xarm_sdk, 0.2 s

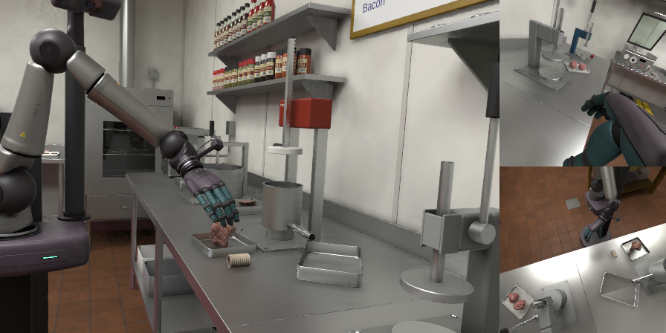R 309 463 1064, 20 35 -92, 98 -1 21, 83, tips 15 -2 125, 21 96 125, 4 96 125, -12 97 122, -28 97 106. Camera 1199 78 1293, -89 44 -11, 44 90 5
arm.set_servo_cartesian([308.6, 463.2, 1063.8, 167.2, -19.9, 94.1])
arm.set_gripper_position(736)
arm.move_thumb(15.1, -2.3, 124.6)
arm.move_index(21.0, 95.7, 125.3)
arm.move_middle(4.0, 96.0, 125.3)
arm.move_ring(-12.5, 96.9, 121.6)
arm.move_little(-28.2, 97.1, 105.7)

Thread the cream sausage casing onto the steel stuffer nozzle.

arm.set_servo_cartesian([245.9, 483.5, 1038.0, 167.5, -19.3, 93.9])
arm.set_gripper_position(737)
arm.move_thumb(15.2, -2.5, 124.5)
arm.move_index(21.0, 95.9, 125.2)
arm.move_middle(4.0, 96.2, 125.3)
arm.move_ring(-12.5, 96.0, 121.7)
